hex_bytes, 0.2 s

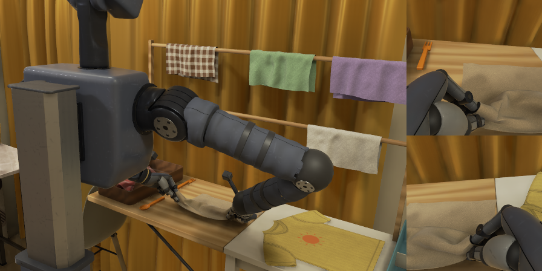R 111 626 1211, -48 72 50, 72 0 70, 0, tips 13 45 125, 24 51 126, 3 52 126, -10 43 56, -22 42 51. L -73 626 1331, 64 72 -26, -37 -1 -93, 0, tips 15 -42 125, 26 -48 125, 5 -47 124, -10 -43 56, -22 -42 51. Base. Camera 680, 1 28 96, 100 -4 0

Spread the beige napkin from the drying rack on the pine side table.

79074483C800800800FFF8008008008008008008008008008008008008008008007908BA83A800800800FFF800800800800800800800800800800800800800800800800800800
